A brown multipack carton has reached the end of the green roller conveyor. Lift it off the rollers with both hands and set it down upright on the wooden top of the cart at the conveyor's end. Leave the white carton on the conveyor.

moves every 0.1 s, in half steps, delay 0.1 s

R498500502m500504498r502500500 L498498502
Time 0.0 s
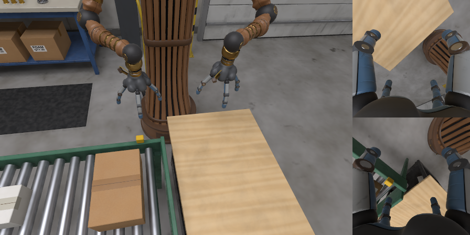C552 R460686424500600500599500517195t500390679i609500679m500609679r391500679e391620503 L566673436500600500401500483195t500610679i610500679m500390679r390500679e628608520

Rm500514493r509500502
Rm500516492r519500505
Rm500516492r519500505
Rm500514491r519500504
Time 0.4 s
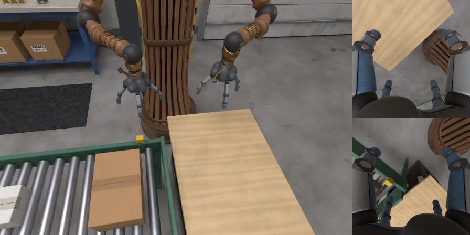C552 R460686423500600500599500517195t500390679i609500679m500620674r399500681e391620502 L566673436500600500401500483195t500610679i610500679m500390679r390500679e628608520

Rm500512492r519500503
Rm500511492r519500502
Rm500508494r519500501 L500500504
Rr519500500
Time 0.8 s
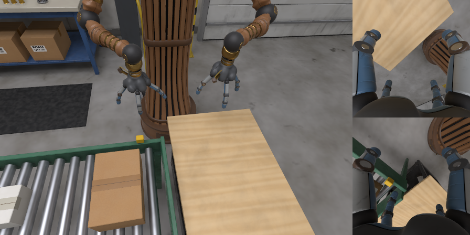C552 R460686424500600500599500517195t500390679i609500679m500637663r426500686e391620502 L566673436500600500401500483195t500610679i610500679m500390679r390500679e628608520

Rr519500499
R500498502r519500498
Rr519500497
Rr519500496
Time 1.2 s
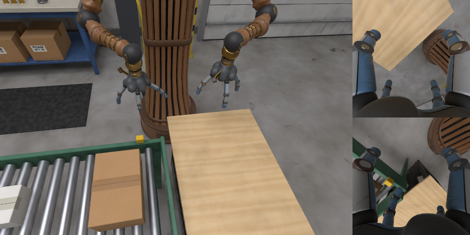C552 R460686424500600500599500517195t500390679i609500679m500640661r449500685e391620503 L566673436500600500401500483195t500610679i610500679m500390679r390500679e628608520

Rr518500495
Rr518500494
R498500504r517500493
Rr517500492
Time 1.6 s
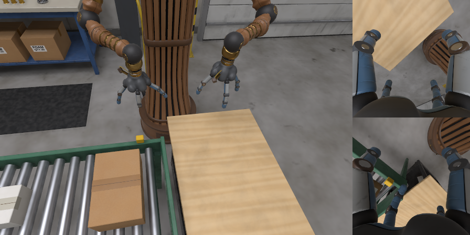C552 R460686424500600500599500517195t500390679i609500679m500640661r471500679e391620503 L566673436500600500401500483195t500610679i610500679m500390679r390500679e628608520

R498498504r516500491
Rr516500491
Rr515500490
R498500502r514500489
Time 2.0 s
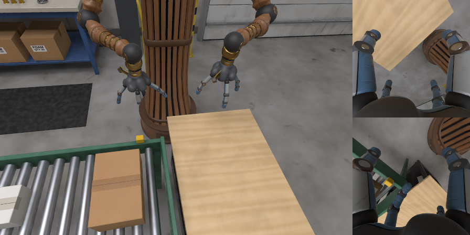C552 R460686424500600500599500517195t500390679i609500679m500640661r491500668e391620503 L566673436500600500401500483195t500610679i610500679m500390679r390500679e628608520

Rr514500489
Rr513500488
R498498502r512500487
Rr511500487e503506492 Le499504492
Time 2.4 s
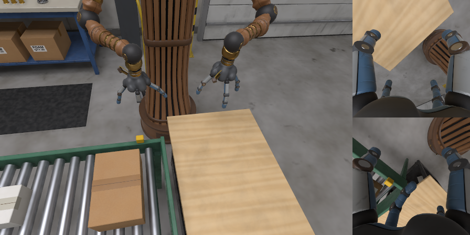C552 R460686424500600500599500517195t500390679i609500679m500640661r505500656e391620503 L566673436500600500401500483195t500610679i610500679m500390679r390500679e628608520

Rr511500486
Rr510500486e501512492 L498496502e501508490
Rr509500486e501514490 Le501512490
Rr508500485e501516490 Le501514490
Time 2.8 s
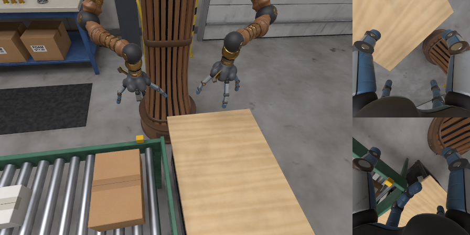C552 R460686424500600500599500517195t500390679i609500679m500640661r520500638e390622503 L566673436500600500401500483195t500610679i610500679m500390679r390500679e628609520

Rr506500487e501514490 Le501512490
Rr503500490e501516488 Le501514490
Rr501500492e501520488 Le503516488
Rr500500494e501522488 Le503518486
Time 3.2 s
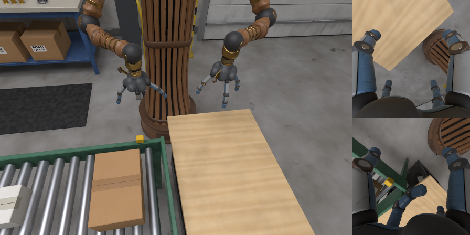C552 R460686424500600500599500517195t500390679i609500679m500640661r527500623e390626502 L566673436500600500401500483195t500610679i610500679m500390679r390500679e629612519

Rr499500494e501522486 Le501520486
Rr499500494e501524486 Le501520486
R498498502e501526486 Le503522486
Re500526484 Le504522484
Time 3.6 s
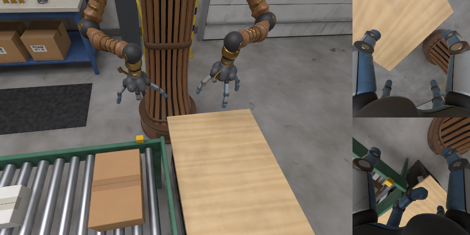C552 R460686424500600500599500517195t500390679i609500679m500640661r526500616e390631500 L566673436500600500401500483195t500610679i610500679m500390679r390500679e630617517

Re500528482 Le504524484
Re502530482 Le504526484
Re502530482 Le502526482
Re500530480 Le502526482
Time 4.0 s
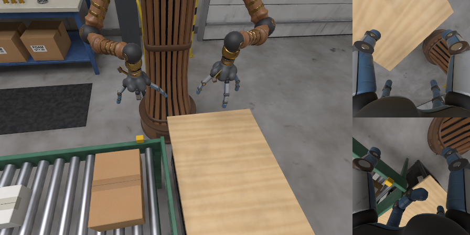C552 R460685424500600500599500517195t500390679i609500679m500640661r526500614e389638498 L566673436500600500401500483195t500610679i610500679m500390679r390500679e631623515

Re500530478 Le504526482
Re502530478 Le504526480
Re502530478 Le502526480
Re502530478 Le502526480
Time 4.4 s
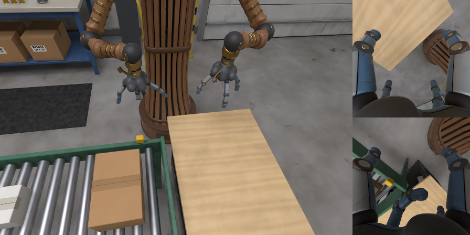C552 R460685424500600500599500517195t500390679i609500679m500640661r526500614e389645495 L566673436500600500401500483195t500610679i610500679m500390679r390500679e632629513

Re500528476 Le502526480
Re489518469 Le502526480
Re477508464 Le502524480
Re476502461 Le502524478
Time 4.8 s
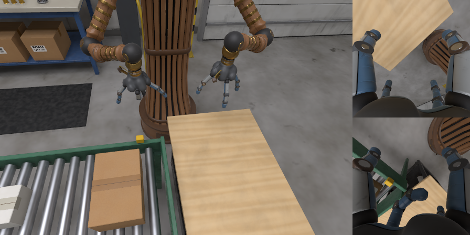C552 R460685424500600500599500517195t500390679i609500679m500640661r526500614e387651491 L566673436500600500401500483195t500610679i610500679m500390679r390500679e633635509

Re478502462 Le502524478
Re479504464 Le504520478
Re481504466 Le510512477
Re483502466 Le512506475
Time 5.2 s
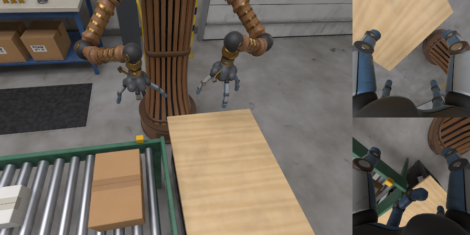C552 R460685424500600500599500517195t500390679i609500679m500640661r526500614e382652483 L566673436500600500401500483195t500610679i610500679m500390679r390500679e634641506

Re485502468 Le512504477
Re487504471 Le512502479
Re489504471 Le512502479
Re489504471 Le512504479
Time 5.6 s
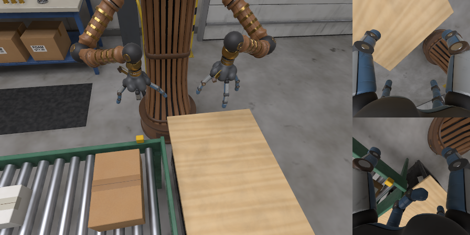C552 R460685424500600500599500517195t500390679i609500679m500640661r526500614e378653477 L566673436500600500401500483195t500610679i610500679m500390679r390500679e637642501

Re491504471 Le510504479
Re491504473 Le510504481
R498500502e490504475 Le510504481
Re492504475 Le510504481
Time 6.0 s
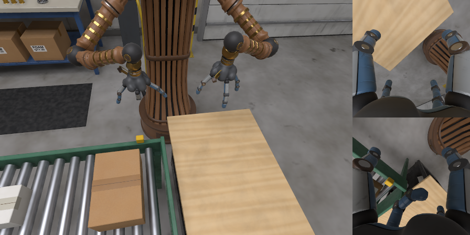C552 R460685424500600500599500517195t500390679i609500679m500640661r526500614e375654472 L566673436500600500401500484195t500610679i610500679m500390679r390500679e640643497

Re492504475 Le508504483
Re494504475 Le508504483
Re494506477 Le506504482
Re496506478 Le506506484
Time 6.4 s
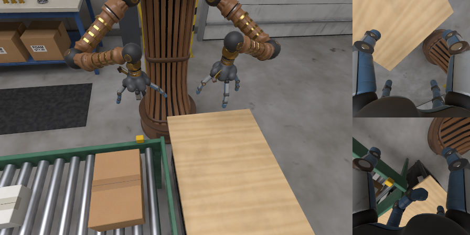C552 R460685424500600500599500517195t500390679i609500679m500640661r526500614e373655467 L566673436500600500401500483195t500610679i610500679m500390679r390500679e642644494

R500500502e498506478 Le506506484
Re498506480 Le504506484
Re498506482 L500500502e503506486
Re498506484 Le503506488
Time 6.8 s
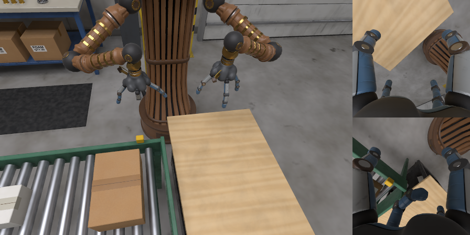C552 R460685424500600500599500517195t500390679i609500679m500640661r526500614e372656463 L566673436500600500401500483195t500610679i610500679m500390679r390500679e643645491

Re499504486 Le501504490
Re499504486 Le501504490
Re499504488 Le501504492
Re501504490 Le501504492
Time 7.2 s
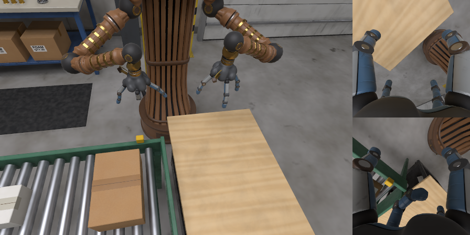C552 R460686424500600500599500517195t500390679i609500679m500640661r526500614e371657460 L566673436500600500401500483195t500610679i610500679m500390679r390500679e644645489

Re501502492 Le501504494
R498502502e501504492 Le499504494
Re503504492
hold
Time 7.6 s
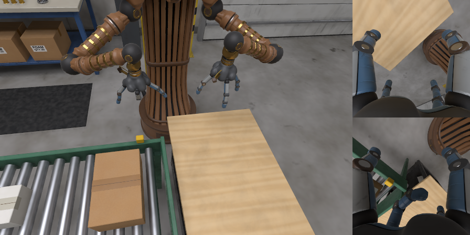C552 R460686424500600500599500517195t500390679i609500679m500640661r526500614e371658458 L566673436500600500401500484195t500610679i610500679m500390679r390500679e645646488

Re503500494 L500500502e500502496
hold
hold
hold
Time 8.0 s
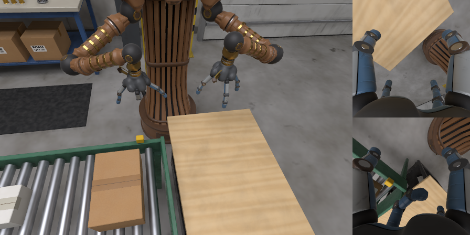C552 R460686424500600500599500517195t500390679i609500679m500640661r526500614e370658457 L566673436500600500401500483195t500610679i610500679m500390679r390500679e645646488

hold
R493496493496496502500e488474497 L491498493500498502500e502480496
R486492481492492503500e476442498 L482496480500498504500e505456490
R479486470487488505500e468418501 L475494467497498506500e505442486
R472482459484486504500e463402505 L468492457497496510500e499432486
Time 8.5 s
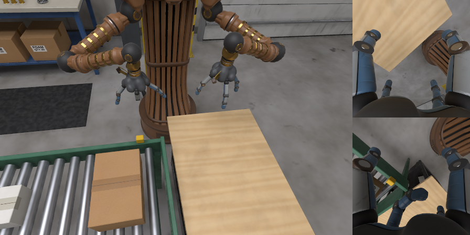C552 R458685422498600497598502520195t500390679i609500679m500640661r526500614e367651457 L564673434499600500402499483195t500610679i610500679m500390679r390500679e646641487

R465478448479482506500e461382512 L461490446497494512500e494420481
R462476440477476508500e466396519 L454488435497492514500e485434472
R460474438475476508500e476440520 L450488433496492516500e471478467
R460476438473476509500e480474522 L450490433496492516500e465510463
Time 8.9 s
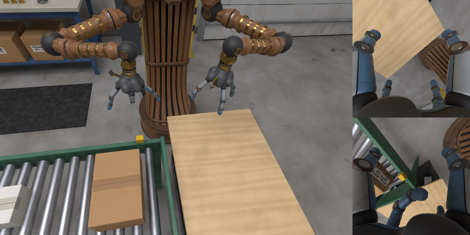C552 R451680409494598482594512533195t500390679i609500679m500640661r526500614e359627460 L555671421491600499403491478195t500610679i610500679m500390679r390500679e644624482

R462478440473476509500e482488520 L450492435494492516500e463518464
R463478442473476509500e480492524 L450494437494492516500e461518464
R465478442473476509500 L452494437494492516500e461518466
R467480443473476509500 L452494439494492516500e459516466
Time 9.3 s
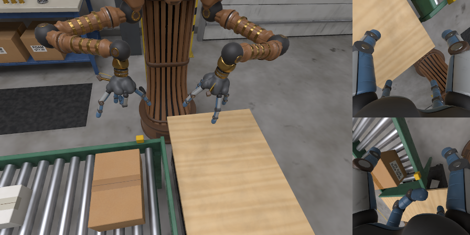C552 R444676396492593465586524545195t500390679i609500679m500640661r526500614e354622465 L546669408481598496406481473195t500610679i610500679m500390679r390500679e636626474

R467482445473476507500 L453494441495492514500
R467482447473476507500 L451494441495492514500
R469482447471476509500 L451496443494492516500e455532470
R471484449471476509500 L453498443494492516500e455534472
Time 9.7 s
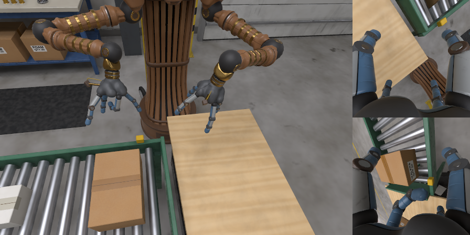C552 R436671381495583445573541555195t500390679i609500679m500640661r526500614e349622472 L533668391470595492410470468195t500610679i610500679m500390679r390500679e627628467

R473486451473476509500 L455500445494492516500
R475486451473476509500 L453500445495492514500
R477486452473476507500 L455500447497492514500
R476488454473476507500 L455500449496492516500
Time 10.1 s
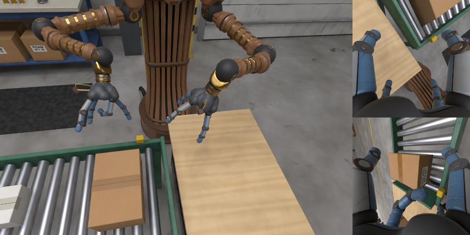C552 R429668368501571429558558558195t500390679i609500679m500640661r526500614e344624480 L523668378461591488416459463195t500610679i610500679m500390679r390500679e618633461

R478490456471476507500 L455502449494492516500
R480490456471476507500 L455502449495492514500e458512482
R480492456473476509500 L454502451495492514500e458510482
R482492458473476509500 L456502454494492516500e459514484
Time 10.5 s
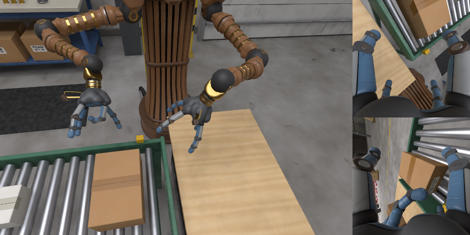C552 R425665357511556418543572555195t500390679i609500679m500640661r526500614e341630487 L512668366452586484423450459195t500610679i610500679m500390679r390500679e608635456

R484494460473474507500 L456504454494492516500
R484494460473474507500 L458504454495492514500
R486494460473476507500 L456508458497490514500
R488496463473476507500 L456508458496490516500
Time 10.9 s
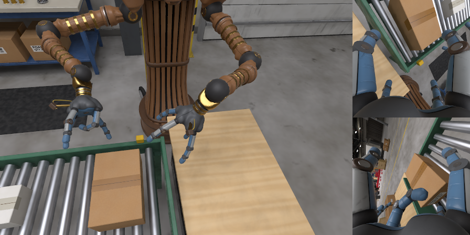C552 R421663346524541412527585546195t500390679i610500679m500640661r526500614e339633491 L502668354444580479431441457195t500610679i610500679m500390679r390500679e599638452

R489496463473476509500 L458508458494492516500
R489498463473476509500 L460508460494492516500
R491498465473476507500 L457508462494492516500e453512489
R493500467473476507500 L457510462497490514500
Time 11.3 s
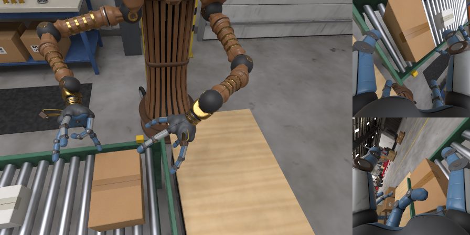C552 R419662337538525411513594532195t500390679i610500679m500640661r526500614e339634491 L492670344437573474441433454195t500610679i610500679m500390679r390500679e589641450

R493502467475476510500 L457512464497490514500
R495502467475476510500 L457514466495492514500
R497502468475476510500 L459512466494492516500
R499502470475476508500 L461512468496492516500
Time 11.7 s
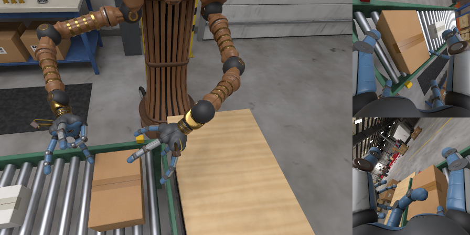C552 R417662329553512416501599514195t500390679i610500679m500640661r526500614e342634485 L481672334431566469451427452195t500610679i610500679m500390679r390500679e579643448

R498502476479480508500 L464512472497492512500
R500502482483484506500 L470510479497492510500
R501500488487488505500 L479506488495494508500
R503500492490492503500 L486506495497496506500
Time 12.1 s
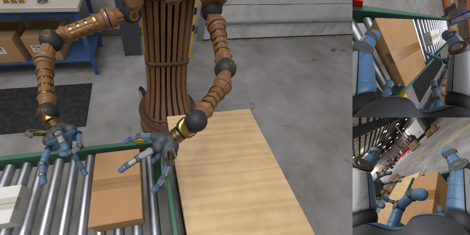C552 R417663323566502425494600498195t500390679i610500679m500640661r526500614e347637476 L473674327427559464461422451195t500610679i610500679m500390679r390500679e569645447

L494502499
R502498502498498500500
hold
hold
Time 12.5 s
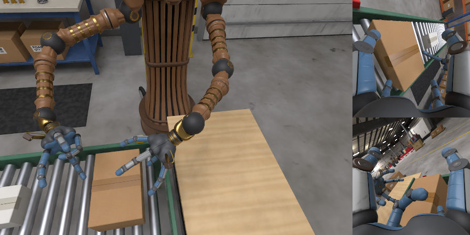C552 R417663322569500428493599493195t500390679i610500679m500640661r526500614e349638474 L471675325427557463464421451195t500610679i610500679m500390679r390500679e567646447

hold
hold
R504496502 L503496506
R506496503 L503494508
L503496506
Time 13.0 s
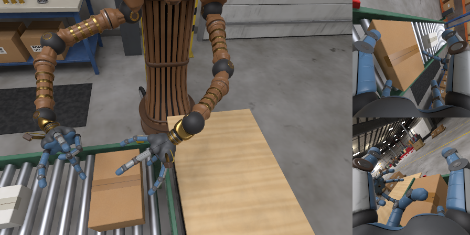C552 R417663322569500428493599493195t500390679i610500679m500640661r526500614e349638474 L471675326427556462464421451195t500610679i610500679m500390679r390500679e568646447

hold
hold
R502506496 L501514506
R505516488 L501532506e486510503
R510526479 L501554506e484516502
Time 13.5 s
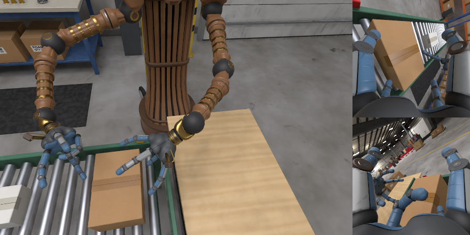C552 R418664321569500428493599492195t500390679i610500679m500640661r526500614e350639473 L471676326427557462464421451195t500610679i610500679m500390679r390500679e568647447

R511534471 L501566506
R515538471 L497572508
R515538473500502500500e540522460 L493570507
R516530481e536518463 L489552507
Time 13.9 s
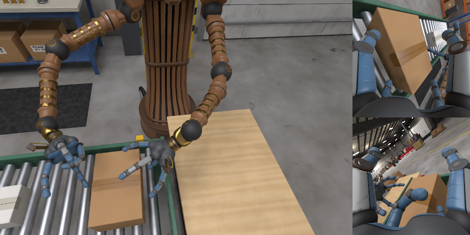C552 R420671315570500428493599492195t500390679i610500679m500640661r526500614e356644467 L471691326426557463464421451195t500610679i610500679m500390679r390500679e566653449

R521518492e526518476 L485534507
R528506501 L480514502498500500500
R536498505 L472502501
R547492509500500496500 L472496503
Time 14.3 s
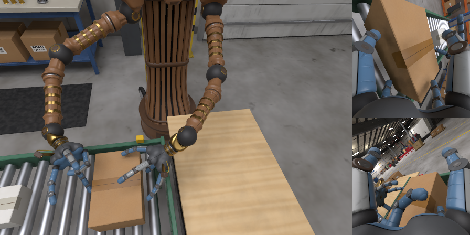C552 R424677312569500428493599492195t500390679i610500679m500640661r526500614e360647463 L467700326426556463464420452195t500610679i610500679m500390679r390500679e561656449

R561488512503498494500m499499501 L475496506
R577486513501494490500m493495503 L479496506
R589484511502492484500m490495504 L471498507
R591482511502492478500m490495505 L465500507i494505503m496507503
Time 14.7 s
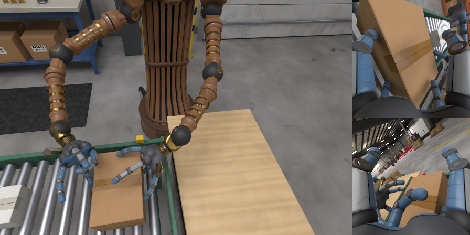C552 R431675313569501427491599493195t500390679i610500679m511646656r526500614e359647464 L462700326427557462463421451195t500610679i613497677m503386677r390500679e556654449

R594482509501490472500m490494505e541546474 L463500509i491506504m495512505
R580486506501490466500m491494506 L461498510i487513506m494516507
R572488507m491494507 L459494512i482517509m493520509
R564486508m491494507 L460488514i478522511m491524511
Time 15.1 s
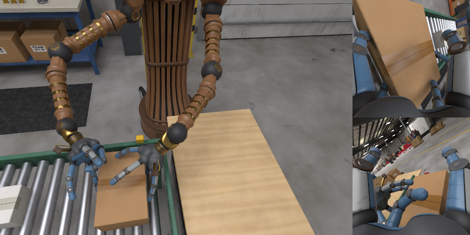C552 R440674315569505428486599493195t500390679i610500679m522649651r526500614e360644462 L462700325433562459458423451195t500610679i623484671m508376672r390500679e554651448

R559478510m491494507 L462482516i474525512m490527512
R557470512m491494508 L464472519i471528512m489530512
R557460515m491493508 L468460521i469530512m488533512
R556444519m492493508 L469438527i467531512m486535513
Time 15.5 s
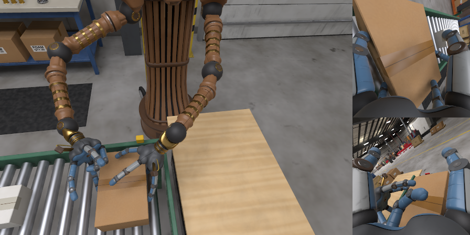C552 R442672314570505428485598492195t500390679i610500679m521655646r526500614e360644462 L462699325434563460458424451195t500610679i623484672m508377673r390500679e555651448

R554424523m492493509 L469418533i465531511m483538513e502492498
R556410527 L471400533i463532511m481541513e501478494
R558412528m492493510 L473398532i461532510m480542512
R556422521 L471412527i461531509m479544512
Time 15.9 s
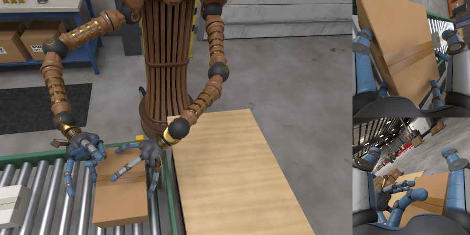C552 R442663316570505428485599492195t500390679i610500679m520657643r526500614e356637465 L463690327432561460461424449195t500610679i619491675m509379674r390500679e564650448

R555434517m492492510 L468426523i461528508m478544511
R555448515m493492511 L468440519i462529507m478545510
R555460513m493492511 L466450519i462529506m477545509
R555470513 L464460517i463529506m476545508
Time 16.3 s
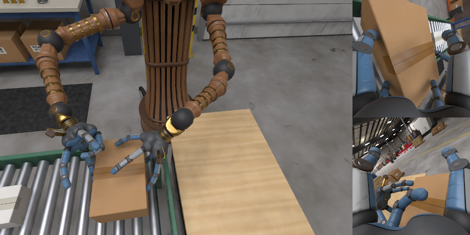C552 R442652319570505429485599492195t500390679i610500679m520659641r526500614e354630466 L465680330432562461462424447195t500610679i613497678m504384677r390500679e569647447

Li463528505m477545507
R555478511m493492511 Li464527505m478545507
Re530580477
Rm493491512 Lm480544507
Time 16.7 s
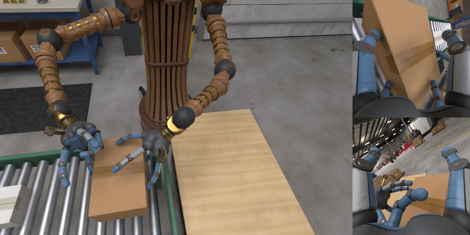C552 R442651319570505429485598492195t500390679i610500679m520658642r526500614e354628466 L466678330432562461461424447195t500610679i609500679m499388678r390500679e570646447

hold
R559478512 L458468514m482544506
R565466514 L462456514i467526504
R573452515m493490513 L470442515i467525504m483544506
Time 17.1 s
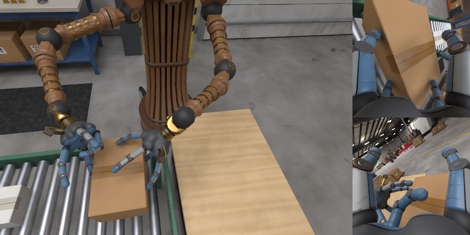C552 R442651319570505429484598492195t500390679i610500679m520658642r526500614e354627466 L466678330432562461461424448195t500610679i608501679m498390678r390500679e570646447

R589440519 L486430519m483544507
R608436522 L504428520i468525504e506492499
R630436527 L526428523m484545507
R648440528m493489514 L546432524i468524504
